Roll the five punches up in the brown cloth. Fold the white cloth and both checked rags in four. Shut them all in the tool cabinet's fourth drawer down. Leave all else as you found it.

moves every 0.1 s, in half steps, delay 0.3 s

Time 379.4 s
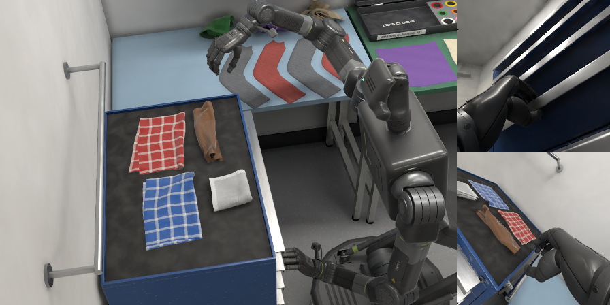C546 R475804633471594481422465448036t515521624i521572625m504572625r488573622l473575609e566810680 L508914520401503486503600501018t515472624i521440626m504439625r488440622l473437609e597894476

Lt504464485i499519492m500509496r501505498
Lr501506498l501504499
Lt503467486
hold
hold
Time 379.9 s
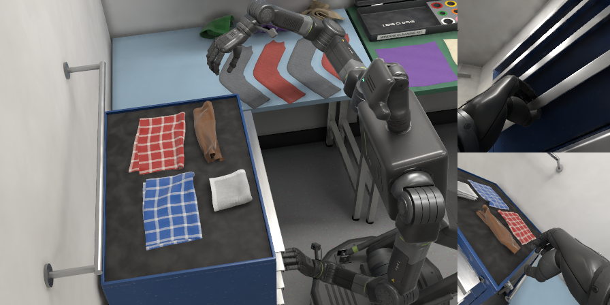C546 R475804633471594481422465448036t515521624i521572625m504572625r488573622l473575609e566810680 L508914520401503486503600501014t515470624i521442625m504441625r487441622l472442610e597894476

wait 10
L506500501
L510500501
L516500502
L520500503
L522498503
L524498503
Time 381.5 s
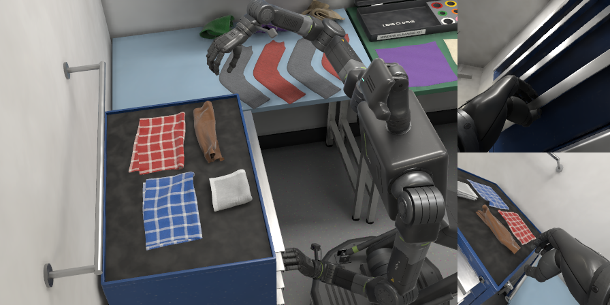C546 R475804633471594481422465448036t515521624i521572625m504572625r488573622l473575609e566810680 L508914520401502486502600500013t515470624i523442625m503441625r488442622l473442610e597894476

L528498504l502505498
L528498504
L526498504
L524500503m501507497l501503499
L522500503
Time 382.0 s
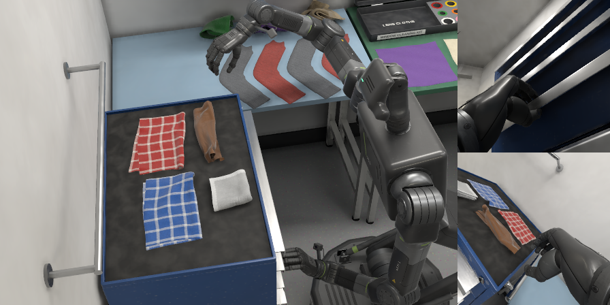C546 R475804633471594481422466448036t515521624i521572625m504572625r488573622l473575609e566810680 L510914520401502486502600500014t515470624i523442626m503441625r488442622l473443609e598894476

L520498503
L518498503
L518498503
L518498503
L520498503
